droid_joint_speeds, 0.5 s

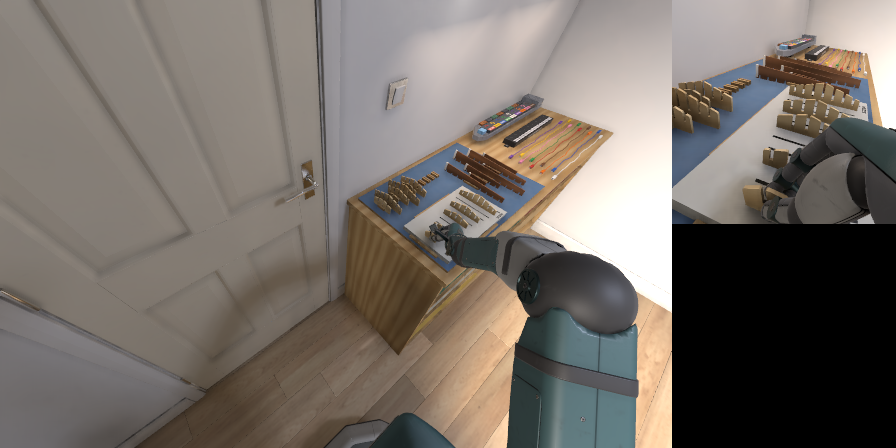R joints -38 49 93 -13 48, 591 459 872, 1 57 -82, 100 3 3, 0, tips 15 40 125, 21 55 126, 4 55 126. Torso joints 613. Base. Head 52 49. Camera -12 234 1562, 41 52 -75, 78 -62 0

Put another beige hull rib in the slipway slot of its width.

[0.00, -0.01, 0.01, 0.00, 0.00, 0.91, 0.000, -0.026, 0.005, 0.001, 0.020, 0.003, 0.000, 0.013, 0.002, 0.000, 0.000, 0.000, 0.000, 0.00, 0.00]
